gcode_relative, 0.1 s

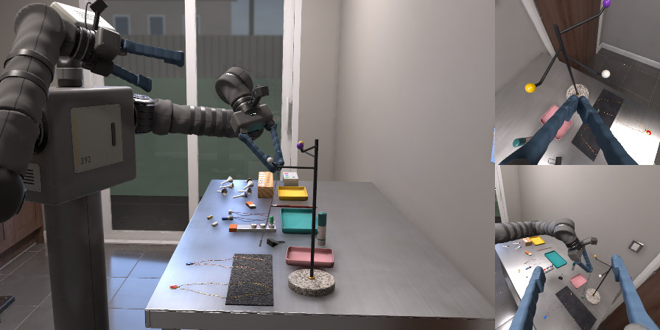R 348 -58 493, 46 84 -29, 85 -33 40, 124. L 556 105 274, 60 -30 -74, -64 -74 -21, 0. Camera 936 -900 492, -41 89 -20, 91 41 1

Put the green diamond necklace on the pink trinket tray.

T2 G91 G1 X10.5 Y14.7 Z-5.3 A-1.4 B1.0 C1.5 S0.0
